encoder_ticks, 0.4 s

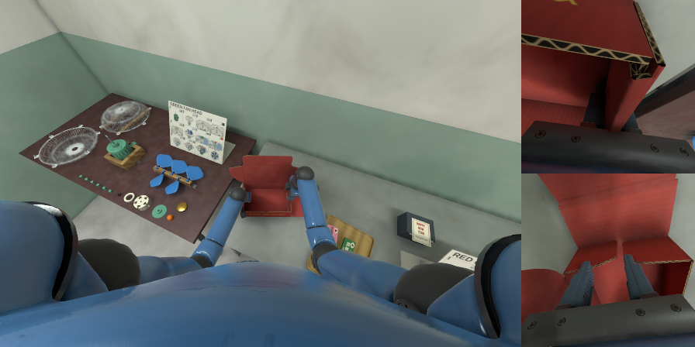R joints -9 10 85 6 -88 -84, 512 -123 83, 10 12 -99, -99 -4 -11, 45. L joints -15 0 83 -7 -63 20, 497 127 22, 38 1 -93, -4 100 0, 14. Torso joints 777. Base. Camera 93 6 912, 54 4 -84, 7 -100 0
1947,2160,3013,2119,1046,1093,45,1873,2048,2996,1965,1337,2271,14,777,0,0,2048

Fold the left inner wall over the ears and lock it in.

1949,2169,2983,2121,1048,1091,45,1870,2049,2961,1959,1386,2275,40,775,0,0,2048
